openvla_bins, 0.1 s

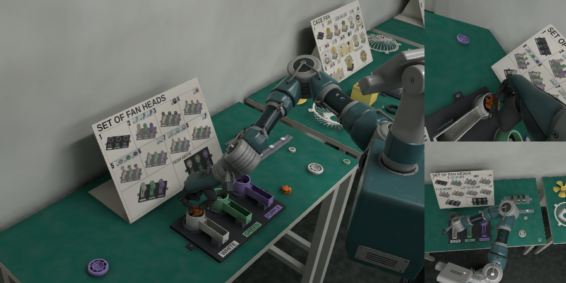R -46 188 1414, -10 81 57, -98 -19 10, 3, tips 17 33 107, 18 59 108, 6 44 67, -10 41 60, -22 41 55. Base. Camera 1035, 7 -82 -57

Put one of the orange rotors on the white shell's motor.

127 130 129 128 128 128 0 128 128 128 128 128 128 128 128 128 128 128 128 128 128 128 128 128 128
